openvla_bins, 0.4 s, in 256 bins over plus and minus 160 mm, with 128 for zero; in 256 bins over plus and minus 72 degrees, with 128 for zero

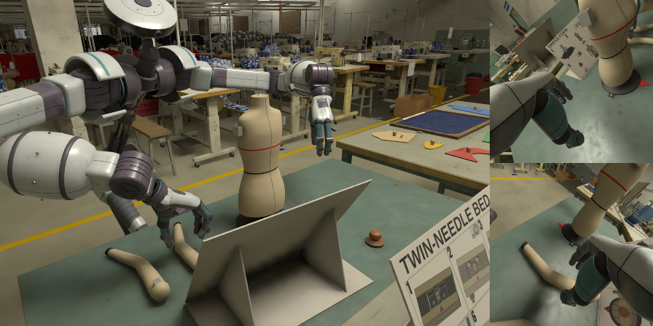R -162 196 893, 3 92 39, 79 -25 55, 65, tips 21 15 153, 30 100 155, 6 100 155. L 256 -62 1159, 4 92 38, -5 -38 92, 84, tips 21 -5 153, 30 -110 155, 6 -110 154. Base. Camera 593, -3 -93 -38

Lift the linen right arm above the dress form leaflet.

128 131 129 128 128 128 138 128 128 128 128 128 128 128 128 128 128 128 128 128 128 128 180 128 128 128 128 128 128 128 128 128 128 128 128
